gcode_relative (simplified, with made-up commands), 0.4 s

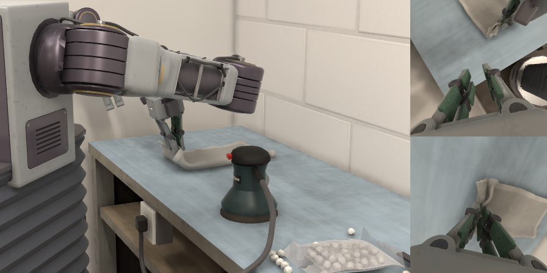R 672 -139 59, 20 -15 -97, 73 -63 25, 6. L 717 65 153, 9 -31 -95, -86 -50 8, 28. Camera -965 -812 518, 91 33 -24, 34 -94 0

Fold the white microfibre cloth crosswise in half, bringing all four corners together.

T1 G91 G1 X43.8 Y-37.4 Z56.0 A-0.7 B-2.2 C1.0 S4.3
